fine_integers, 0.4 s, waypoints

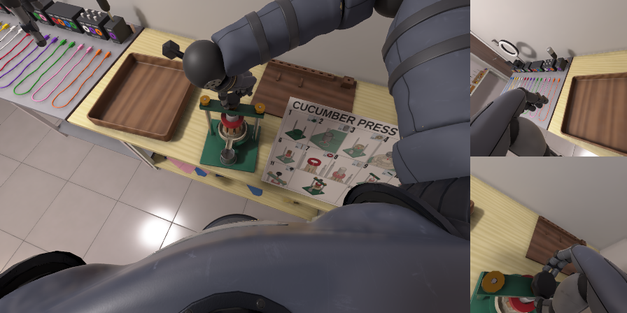R 465 -81 227, 1 1 -100, 71 -71 0, 39, tips 16 19 124, 24 74 125, 6 73 124, -10 43 56, -22 42 51. L 551 269 431, 1 0 -100, -97 -26 -1, 96, tips 15 12 123, 21 -106 124, 4 -106 125, -13 -107 122, -28 -104 102. Base. Head -12 66. Camera 107 -12 654, 40 -8 -91, -21 -98 0
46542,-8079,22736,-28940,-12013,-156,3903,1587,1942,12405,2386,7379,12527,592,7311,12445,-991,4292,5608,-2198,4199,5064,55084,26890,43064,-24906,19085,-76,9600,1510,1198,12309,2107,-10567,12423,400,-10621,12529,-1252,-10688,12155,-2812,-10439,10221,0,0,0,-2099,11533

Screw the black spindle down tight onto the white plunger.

46673,-8101,22651,-29779,-10129,16,2464,1973,4073,11897,2228,6338,12391,590,6552,12248,-1013,4234,5595,-2130,4102,5130,55124,26893,43012,-24912,19093,-72,9600,1509,1198,12309,2107,-10567,12423,400,-10621,12529,-1252,-10688,12155,-2812,-10439,10221,-2,1,7,-2106,11527
